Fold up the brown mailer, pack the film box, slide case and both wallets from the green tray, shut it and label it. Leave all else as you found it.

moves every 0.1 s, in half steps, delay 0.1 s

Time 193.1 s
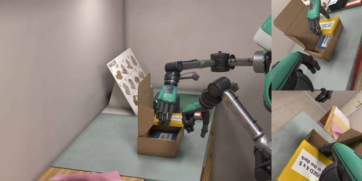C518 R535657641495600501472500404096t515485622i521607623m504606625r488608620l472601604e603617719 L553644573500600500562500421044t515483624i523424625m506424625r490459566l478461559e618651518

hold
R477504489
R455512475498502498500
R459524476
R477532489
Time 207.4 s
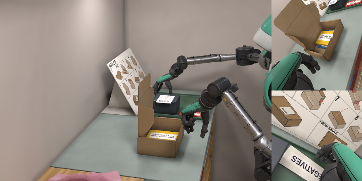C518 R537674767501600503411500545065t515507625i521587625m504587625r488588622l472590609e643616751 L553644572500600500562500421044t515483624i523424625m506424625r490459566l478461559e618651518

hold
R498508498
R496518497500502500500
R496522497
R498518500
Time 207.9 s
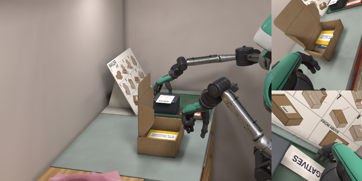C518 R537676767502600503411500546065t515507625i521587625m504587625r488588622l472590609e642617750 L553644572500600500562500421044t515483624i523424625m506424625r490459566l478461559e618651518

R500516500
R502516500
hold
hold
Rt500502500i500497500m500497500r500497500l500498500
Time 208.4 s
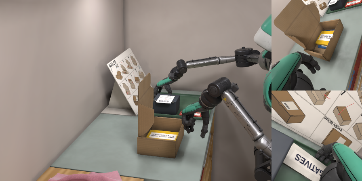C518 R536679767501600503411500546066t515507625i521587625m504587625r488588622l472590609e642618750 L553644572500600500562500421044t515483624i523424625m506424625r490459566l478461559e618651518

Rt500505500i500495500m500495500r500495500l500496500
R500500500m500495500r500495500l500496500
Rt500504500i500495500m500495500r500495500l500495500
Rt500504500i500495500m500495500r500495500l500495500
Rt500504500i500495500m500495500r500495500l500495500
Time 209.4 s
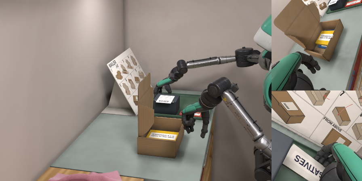C518 R536679767500600504411498546053t515512624i521580625m504580625r488576622l472575609e642618750 L553644572500600500562500421044t515483624i523424625m506424625r490459566l478461559e618651518

Rt500510499i500496499m500497499
Rt501513498i499494499m500496499
Rt501512499r500498500
Rt501513499i500494500m500496500l500499500
hold
R502502502i500493500
R502498502m500496499l500499500
R501492506
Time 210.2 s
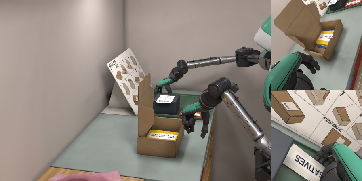C518 R537679767500600504411498546051t515513624i521579626m504579626r488576622l472576609e642618750 L553644572500600500562500421044t515483624i523424625m506424625r490459566l478461559e618651518

R503484508
R507476509t500513499m500495499r500498499
R513472506
R520468503
R522468499
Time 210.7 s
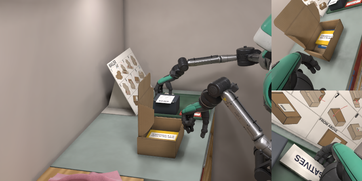C518 R538675769500600504411498546050t515514625i521579626m504579625r488574621l472575609e644617751 L553644572500600500562500421044t515483624i523424625m506424625r490459566l478461559e618651518

R516478498
hold
hold
hold
R527486492500498500500
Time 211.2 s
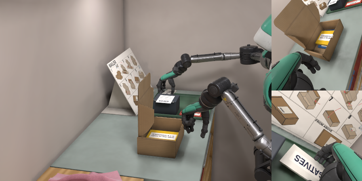C518 R541671769499600504411498546050t515514625i521579626m504579625r488574621l472575609e648615752 L553644572500600500562500421044t515483624i523424625m506424625r490459566l478461559e618651518

R555474484500496500500
R572466480500496500500
R570468476498496498500
R566470463498494498500
R560472446498492498500t499513498r500499500
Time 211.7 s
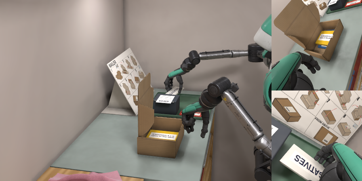C518 R553665765499600505410498544050t515514625i521579626m504579625r488574621l472575609e661612754 L553644572500600500562500421044t515483624i523424625m506424625r490459566l478461559e618651518

R558474432500490500500
R554476423500490500500
R537480412498492500500t501507499i500494499m500495500r500499500l500495500
R516486405498492498500t500497501i500499500m500499500r500498500l500498500
R502494432t500499502i500496501m500496501r500496500l500495500
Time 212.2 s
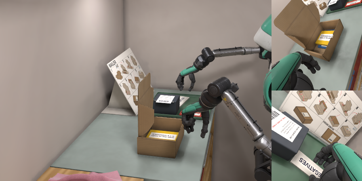C518 R567659748499600505407497537030t515527623i521571625m504573625r488573621l472574609e674609754 L553644572500600500562500421044t515483624i523424625m506424625r490459566l478461559e618651518

Rt500500502i500497501m500496501r500496500l500495500
Ri500495500r500496500l500495500
Rt500505500i500493500m500494500r500496500l500494500
R500498500t500506500m500494500r500496500l500494500
Rt500506500i500494500m500494500r500496500l500494500
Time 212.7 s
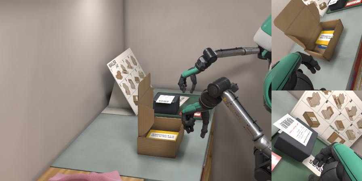C518 R567659739500600504406498535023t515528625i521565626m504567626r488567621l472566609e672609754 L553644572500600500562500421044t515483624i523424625m506424625r490459566l478461559e618651518

R500500500t500506500i500493500m500494500r500496500l501494500
Rt500506500i500493500m500494500r500496500l501494500
Rt500506499i500493499m500494499r500496500l500494500
Rt500506499i500494499m500494499r500496500l500495500
Rt500501500i501500501m500497500
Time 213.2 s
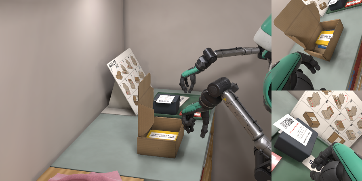C518 R567659739500600504406498535003t515537625i521554626m504557626r488561621l472556609e672609754 L553644572500600500562500421044t515483624i523424625m506424625r490459566l478461559e618651518

Rt499486503i502518504m500510503r500493496l501497499
Rt500468503i502532503m500523504r502482480l507489490
Rt501462500i502541499m502543501r503480460l510482471
Rt501465496i501536495m502540497r502490454l505488458
Rt500476495m502526496r500501472l499500466
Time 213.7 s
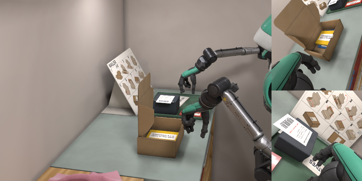C518 R567659739500600504406498535056t515511627i523584629m504579629r490540598l479540596e672609754 L553644572500600500562500421044t515483624i523424625m506424625r490459566l478461559e618651518

Rt500487497m501511497r499503487l498504481
Rl499502494
Rr500500498
R499500504t500507501i500498500m500497500r500500499l500500499
R489502533500504500500t500512501i500492501m500491500
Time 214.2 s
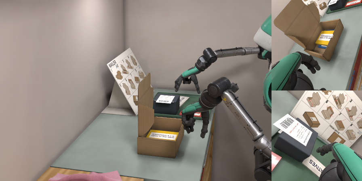C518 R567659739500600504406498535096t515488623i524606624m506606625r490540567l479539561e672609754 L553644572500600500562500421044t515483624i523424625m506424625r490459566l478461559e618651518

R480506566500510498500t500513501i500488501m500487500
R474512581498512498500t500506500i500487500m500487500
R477520577498512500500t500505500i500495500m500494500
R483532560500510500500t500502500m500499500
R488544541502506500500t500508500i500498500m500498500r500501499l501500499
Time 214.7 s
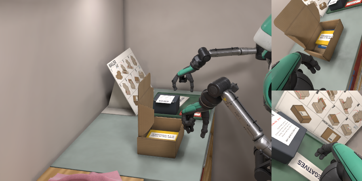C518 R562661754501600503409500542074t515502624i523591625m506591625r490540567l478539560e669610755 L553644572500600500562500421044t515483624i523424625m506424625r490459566l478461559e618651518

R490550529502504500500t500501500m500498500l501500500
R492550527500504500500i500498500
R495532520500504500500
R499514508
hold
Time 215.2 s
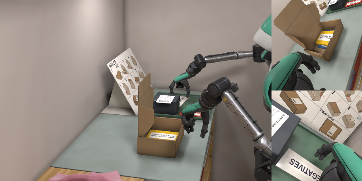C518 R560672762502600503411500546070t515505624i523589625m506589625r490541566l479539560e666613754 L553644572500600500562500421044t515483624i523424625m506424625r490459566l478461559e618651518

hold
hold
hold
R502498502
hold
hold
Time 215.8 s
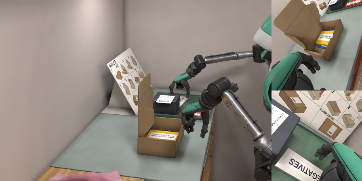C518 R560672762502600503411500546070t515504624i523589625m506589625r490541566l479539560e666613755 L553644572500600500562500421044t515483624i523424625m506424625r490459566l478461559e618651518

hold
R502518498498498502500
R504536499496494501500
R504536499
R502522500
R500514498500500502500
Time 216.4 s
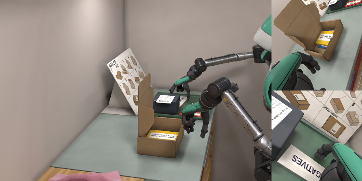C518 R560678762501600501410500543070t515504624i523589625m506589625r490541566l479539560e666614754 L553644572500600500562500421044t515483624i523424625m506424625r490459566l478461559e618651518

R500512498
R500508500
hold
hold
Rt500505500i500495500m500495500
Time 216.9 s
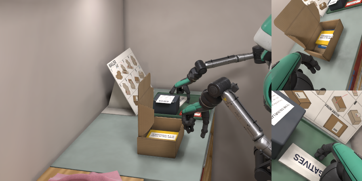C518 R560680762500600501410499543070t515504624i524589625m506589625r490541566l479539560e666614754 L553644572500600500562500421044t515483624i523424625m506424625r490459566l478461559e618651518

hold
Rt500506500i500495500
Rt500506500i500494500m500495500
Rm500495500
Rt500505500i500495500m500495500
Rt500505500i500495500m500495500
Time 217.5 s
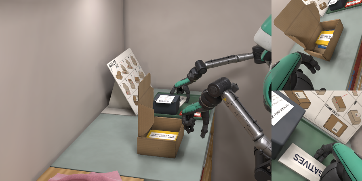C518 R560679762500600501410499544059t515509624i524584625m506582625r490541566l479539560e666614754 L553644572500600500562500421044t515483624i523424625m506424625r490459566l478461559e618651518

Rt500505500i500495500m500495500
Rt500501500i500495500m500501500
Ri500495500m500501500
Ri500495500
Ri500495500
Ri500495500
Ri500495500
hold
Ri500495500
Rt500504500i499498500m500499500
Rt500510499i499495499m500496499r500500498l500500498
Rt501516499i499492499m500493499r500500497l500500497
Rt501516498i499490498m500492498r500500497
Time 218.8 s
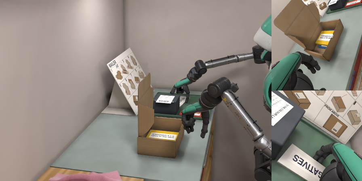C518 R560679762500600501410499544052t515512624i524579626m506579625r490541565l479539559e666614754 L553644572500600500562500421044t515483624i523424625m506424625r490459566l478461559e618651518

Rt501516498m500491498r500500497l501501497
Ri499489499r500500497
Ri499490499r500500497l501501498
Rr500500497l500500498
hold
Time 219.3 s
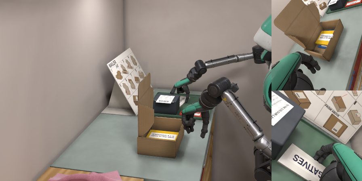C518 R560679762500600501410499544050t515513624i524578625m506578625r490540560l479540554e666614754 L553644572500600500562500421044t515483624i523424625m506424625r490459566l478461559e618651518

R502500498r500501497l500500498
R502496498
R500492500
R500490500r500501499l500501499
R500484500
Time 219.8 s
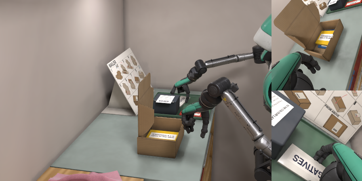C518 R560679762500600501410500543050t515513624i524578625m506578625r490541557l479540552e666614754 L553644572500600500562500421044t515483624i523424625m506424625r490459566l478461559e618651518

R500476500
R500468502t500517498r499501499l500501499
R500466500
R500474500
R500486500
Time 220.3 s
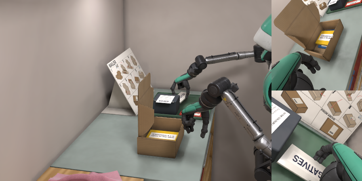C518 R561672762500600501410500544050t514513624i524577625m506578625r490543556l478542551e667613754 L553644572500600500562500421044t515483624i523424625m506424625r490459566l478461559e618651518

R500496500
hold
hold
R522478491498498500500
R543458480498494500500
R551448469500492500500
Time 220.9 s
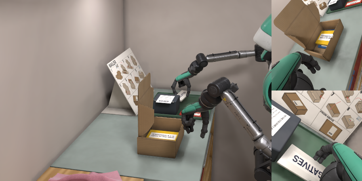C518 R563669761500600501410500543050t514513624i524577625m506578625r490543556l478542551e668612754 L553644573500600500562500421044t515483624i523424625m506424625r490459566l478461559e618651518

R543452456498490500500
R527456437498490500500t502517498i500491499
R514462417498490500500
R496474400500490500500t501514498i500492499m500493499
R483486394500492500500t500508498i499493499m500494500
